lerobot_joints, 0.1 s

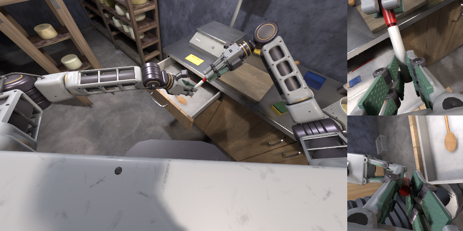R joints 44 42 -30 97 103 -95 33, 548 -148 317, -18 73 -66, 9 -66 -75, 15. L joints 73 44 -88 120 -118 37 -161, 507 -68 255, 31 -72 -62, -90 -42 4, 15. Torso joints 394. Camera 94 2 695, 51 2 -86, 5 -100 0
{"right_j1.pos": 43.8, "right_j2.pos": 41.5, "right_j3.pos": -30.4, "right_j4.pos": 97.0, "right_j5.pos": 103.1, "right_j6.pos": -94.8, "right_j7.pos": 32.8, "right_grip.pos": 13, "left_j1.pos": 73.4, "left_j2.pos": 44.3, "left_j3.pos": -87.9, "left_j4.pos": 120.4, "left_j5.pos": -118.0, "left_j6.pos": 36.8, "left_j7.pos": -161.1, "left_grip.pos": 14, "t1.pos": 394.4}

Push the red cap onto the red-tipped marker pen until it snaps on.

{"right_j1.pos": 43.6, "right_j2.pos": 41.4, "right_j3.pos": -30.6, "right_j4.pos": 97.3, "right_j5.pos": 102.9, "right_j6.pos": -94.6, "right_j7.pos": 32.9, "right_grip.pos": 0, "left_j1.pos": 73.4, "left_j2.pos": 44.3, "left_j3.pos": -87.8, "left_j4.pos": 120.4, "left_j5.pos": -118.2, "left_j6.pos": 36.9, "left_j7.pos": -160.8, "left_grip.pos": 0, "t1.pos": 394.4}
